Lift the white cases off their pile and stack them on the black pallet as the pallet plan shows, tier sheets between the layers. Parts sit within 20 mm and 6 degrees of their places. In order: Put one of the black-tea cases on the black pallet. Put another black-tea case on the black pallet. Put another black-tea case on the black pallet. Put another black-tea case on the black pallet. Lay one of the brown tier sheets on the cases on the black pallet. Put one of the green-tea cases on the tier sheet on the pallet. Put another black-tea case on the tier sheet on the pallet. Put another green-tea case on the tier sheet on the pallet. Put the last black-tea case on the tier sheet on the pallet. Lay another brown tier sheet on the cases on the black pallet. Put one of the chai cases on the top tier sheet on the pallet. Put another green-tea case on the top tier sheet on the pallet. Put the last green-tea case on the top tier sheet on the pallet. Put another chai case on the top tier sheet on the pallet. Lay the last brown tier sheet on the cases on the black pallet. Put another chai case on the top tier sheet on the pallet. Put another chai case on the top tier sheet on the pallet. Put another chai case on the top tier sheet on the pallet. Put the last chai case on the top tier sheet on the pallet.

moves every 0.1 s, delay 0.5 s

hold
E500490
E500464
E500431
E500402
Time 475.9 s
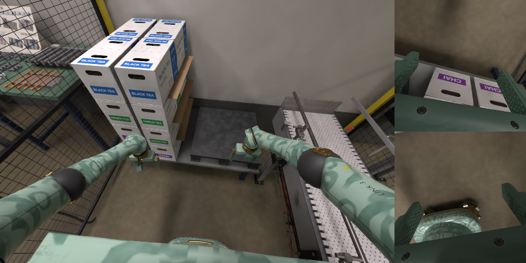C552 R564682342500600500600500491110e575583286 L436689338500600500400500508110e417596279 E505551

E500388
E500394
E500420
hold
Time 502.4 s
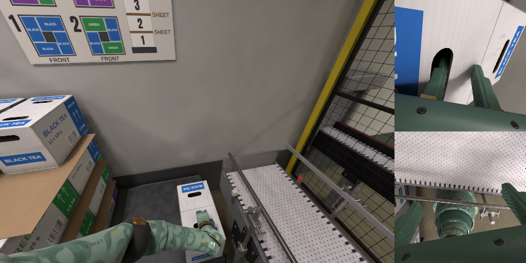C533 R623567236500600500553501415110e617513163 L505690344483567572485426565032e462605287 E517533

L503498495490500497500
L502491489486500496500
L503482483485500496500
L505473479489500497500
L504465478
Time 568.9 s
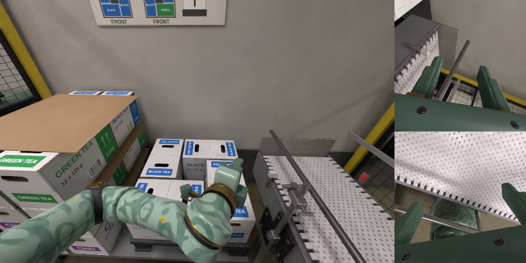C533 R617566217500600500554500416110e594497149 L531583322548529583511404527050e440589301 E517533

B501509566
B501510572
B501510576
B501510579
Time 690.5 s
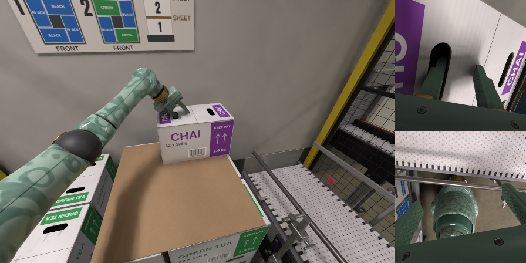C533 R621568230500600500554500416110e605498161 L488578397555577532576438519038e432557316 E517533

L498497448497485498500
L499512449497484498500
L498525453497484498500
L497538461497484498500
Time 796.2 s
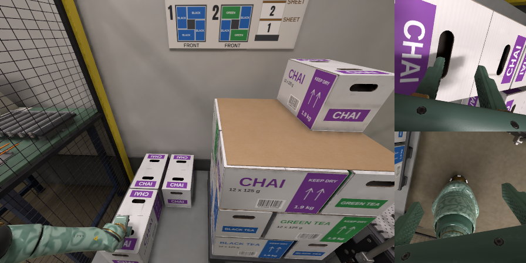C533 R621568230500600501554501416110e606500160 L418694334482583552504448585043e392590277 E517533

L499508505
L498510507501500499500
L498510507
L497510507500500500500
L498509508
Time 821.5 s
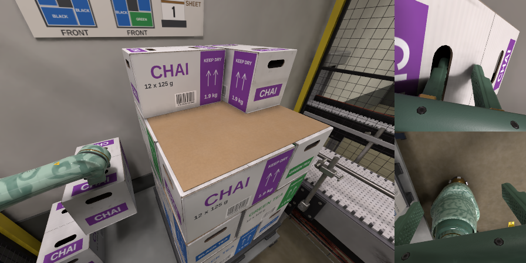C534 R620567223500600500554500416110e600497155 L404609348449570550467430564033e377568272 E517533

L502432502e503480512
L502433502508501502500e503473512
L502439501508501503500e503474510
L503446499508502502500e503478507
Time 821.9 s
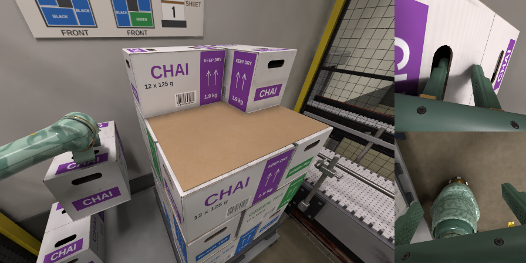C534 R620567223500600500554500416110e600497155 L404585348450570551468430564033e377561275 E517533

L505445498e504470506
L505444497506502501500e502470503
L505445497507502502500e503466501
Re500500501 L506447498507503502500e504471500
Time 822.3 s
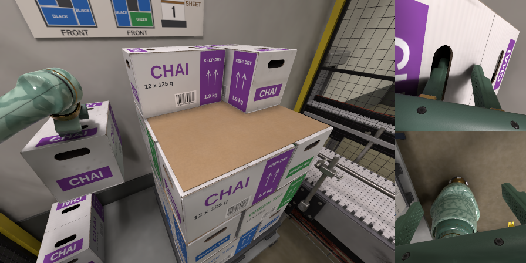C534 R620567223500600500554500416110e600497155 L404564349451570552469430565033e379553281 E517533

L505440498e507464499
L505436497506503501500e510461499
L505433497506503501500e511462497
L507433496507504501500e512468499
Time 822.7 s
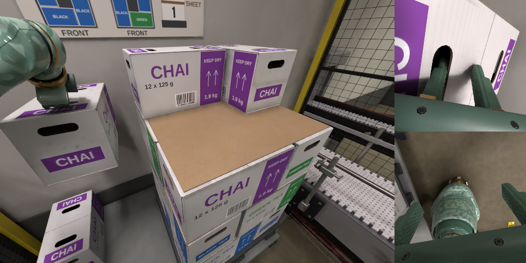C534 R620567223500600500554500416110e600498155 L405544350452570553470430565033e381540284 E517533

L506436496506504502500e515469499
L507435497506504502500e517469497
L508436496506505502500e520468496
L510437495505505502500e524468496
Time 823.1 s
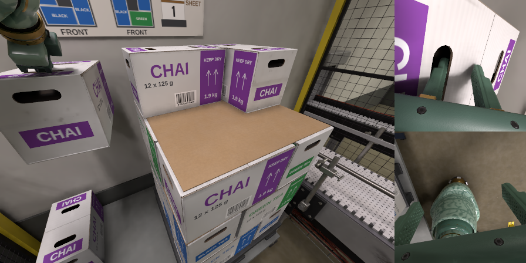C534 R619567223500600500554500416110e599497154 L406520350454569555473430566033e384523284 E517533

L513437495505506502500e528470497
L515437494505507501500e533471499
L519438493505509501500e542470500
L524441491505511501500
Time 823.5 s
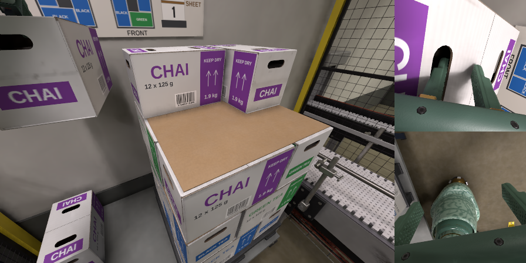C534 R620567223500600500554500416110e600497155 L408496350458568560476428566033e391508283 E517533

L529449490505514501506
L532459489504517501500
L533470489504519501500
L533479489504518500500
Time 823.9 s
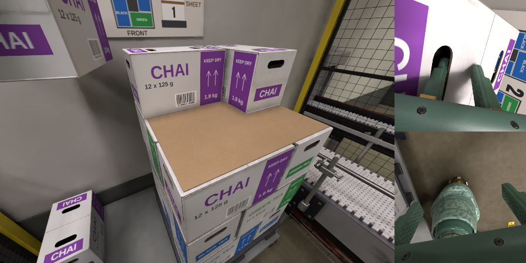C534 R620567223500600500554500416110e600497155 L412472350464568564483428567033e405493282 E517533

L533485489504518500500
L533489489504518499500
L534491488505519499500
L534493488505518499500
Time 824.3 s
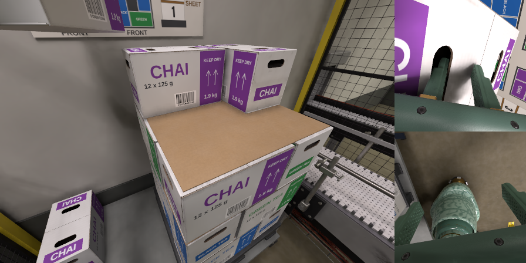C534 R619567223500600500554500416110e599497155 L422452347479568571499428569032e425481280 E517533

L534497487505518499500
L535499487504519498500
L536501486504519498500
L537503486503518498500
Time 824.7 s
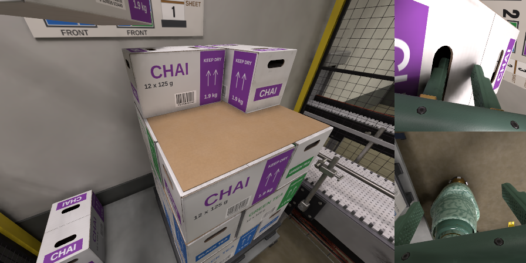C534 R619567223500600500554500416110e599497155 L436448343500568573518428567032e431478277 E517533

L539505485503518498500
L542508485502519497500
L546511486502519497500
L548514487501518498500
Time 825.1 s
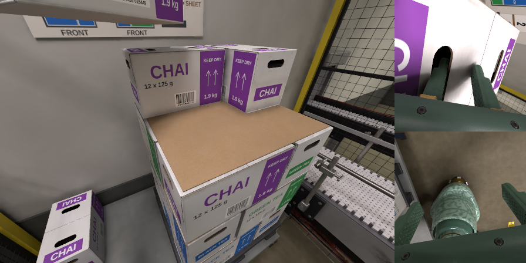C534 R619567223500600500554501416110e599497155 L451449339521568571537428558033e428480280 E517533

L547515489501515498500
L541512490501511498500
L529507492500507498500
L516502494500505498500
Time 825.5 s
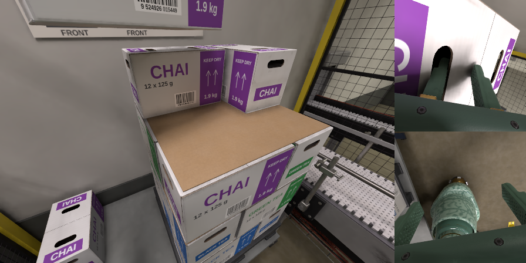C534 R619567223500600500554501416110e599497155 L466453335538567564550427547033e426485285 E517533

L505497495
hold
hold
hold
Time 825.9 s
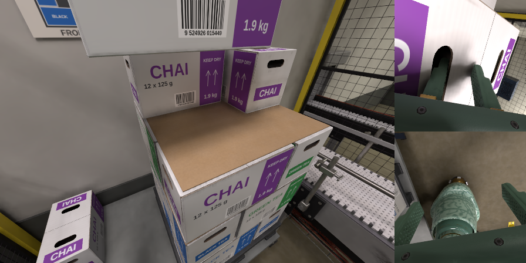C534 R619567223499600500554501416110e599497155 L488462331554566552560426532032e430491293 E517533

B498499500
L499494497501500496500 B493493501
L499493496502500496500 B487485503
B483482504
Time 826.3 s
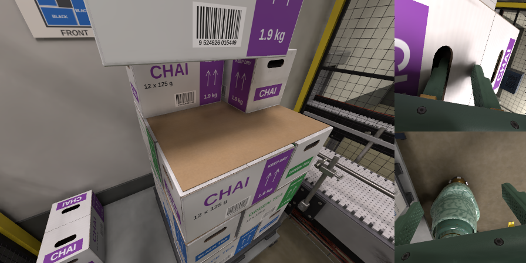C534 R619567223500600500554501416110e599497155 L493464331556568548562428530032e432492295 E517533

B486485503
B493492502
hold
hold
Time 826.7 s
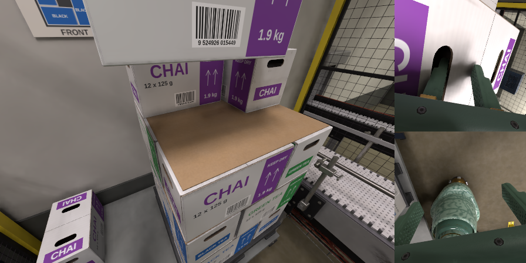C534 R620567223500600500554500416110e600497154 L493464331556568548562427530032e433492294 E517533

hold
hold
hold
L498495499502500496500
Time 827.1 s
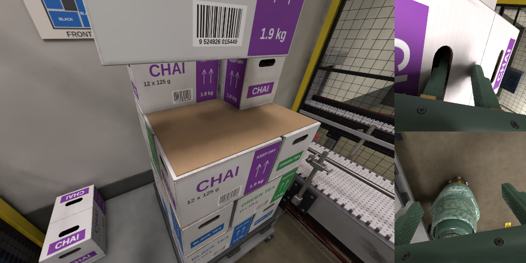C533 R619568223499600501554501416110e599497156 L493464330557567548561427530032e432492296 E517533

hold
L499493496
L499493495502500496500
L500495497502500497500
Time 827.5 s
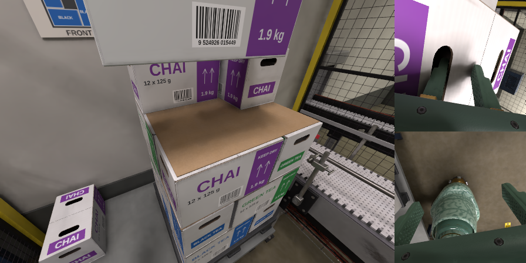C534 R619567223500600500554501416110e599497155 L493464331556567548562427530032e432492295 E517533

L506499498502501497500
L515503497501503498500
L528507495501505497500
L538513496501507497500
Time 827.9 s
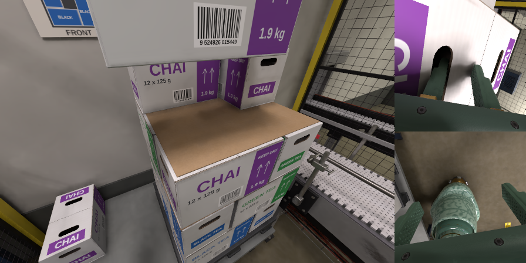C534 R619567223499600500554501416110e599497155 L493464331557566549561426529032e432493295 E517533

L544519499500506497500
L545522502500504498500
L545523505
L543523508
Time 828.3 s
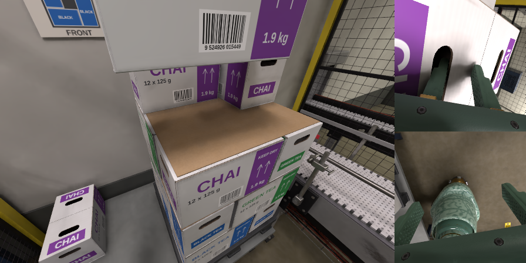C534 R619567223500600500554501416110e599497155 L496466331558566549561426528032e433494297 E517533

L542523511500498498500
L541524513499497498500
L539525514499496498500
L537526514500495498500
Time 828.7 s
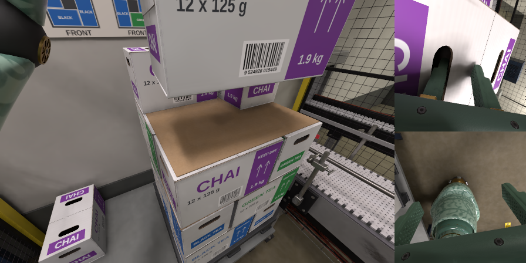C534 R619567223500600500554501416110e599497155 L514476332562565544562425522033e442501303 E517533

L533527514500494498500
L528526512500495498500
L520519508500496498500
L512510504
